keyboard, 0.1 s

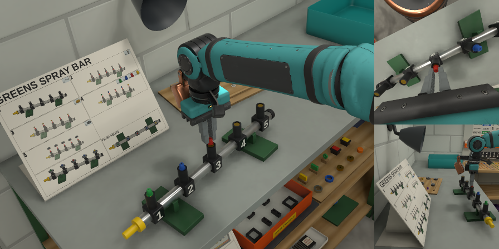R -14 647 781, 0 100 0, -85 0 -53, 11. Base. Camera 782, -6 61 79, 99 10 0

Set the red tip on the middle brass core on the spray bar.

> d1 w1 x2
